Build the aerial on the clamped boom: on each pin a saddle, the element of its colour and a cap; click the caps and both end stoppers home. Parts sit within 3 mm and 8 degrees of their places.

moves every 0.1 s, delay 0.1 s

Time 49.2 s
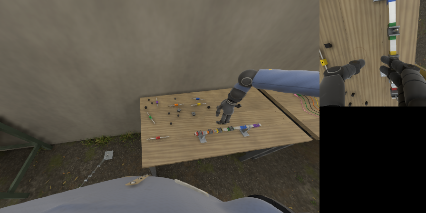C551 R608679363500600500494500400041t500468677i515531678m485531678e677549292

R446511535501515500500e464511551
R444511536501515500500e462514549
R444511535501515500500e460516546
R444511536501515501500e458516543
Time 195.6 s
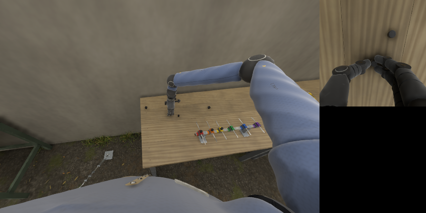C551 R520709397500600500515500401008t500483677i515513678m485515678e604570353

R499489499t500508497i500497498m500493498
R502476498t500507498
R515463492m500495498
R530457485t500505498e536471486
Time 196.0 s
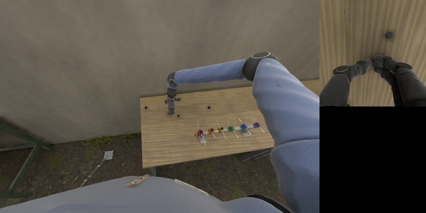C551 R521703397500600500515500401005t500486676i515514678m485513678e606567353

R544464478500501500500i500495498m500494498e546473480
R553474474t500506498e552479474
R558483472t500507497i500494498m500493497e554486469
R559486473t500508497e553489466
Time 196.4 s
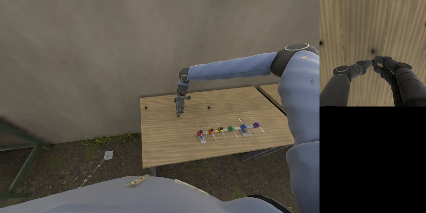C551 R540690388500600501514501401005t500486676i515514677m485513678e624556345

R558488472e552491463
R557487472e549490461
R558488472e548491458
R558487472e546492455
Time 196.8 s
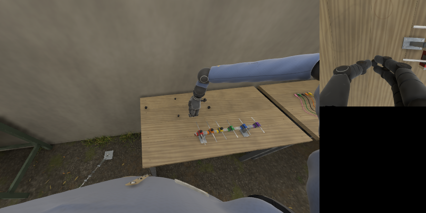C551 R568685376500600501514501401004t500486676i515513677m485513678e651550324

R558488472e546493451
R558487472e544493448
R557487473e538493449
R557488472e537494446
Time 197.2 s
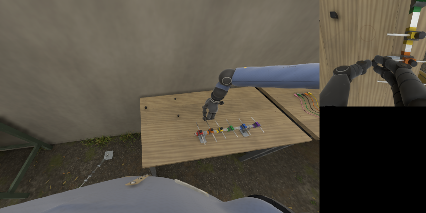C551 R590680366500600501514501401004t500486676i515513677m485513678e666547308

R557488472
R558487473
R556489473
R552488475e523500446
